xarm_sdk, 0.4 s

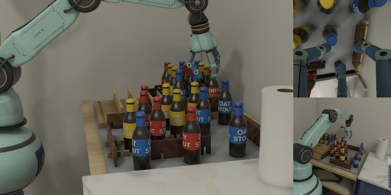R 680 -66 231, 21 6 -97, 86 -48 16, 50, tips 0 -33 147, 28 16 147, -29 17 147. Base. Camera 226 -1387 511, 17 95 -25, 98 -18 -3
arm.set_servo_cartesian([679.8, -66.3, 230.8, 170.8, -9.1, 62.1])
arm.set_gripper_position(296)
arm.move_thumb(0.0, -32.5, 146.5)
arm.move_index(28.2, 16.3, 146.6)
arm.move_middle(-28.7, 16.7, 146.9)
base.move(0.0, 0.0, 0.0)

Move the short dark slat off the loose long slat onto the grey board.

arm.set_servo_cartesian([709.2, -91.4, 206.5, 176.2, -15.4, 24.7])
arm.move_thumb(0.0, -33.3, 146.2)
arm.move_index(28.8, 16.4, 146.1)
arm.move_middle(-28.6, 16.7, 147.0)
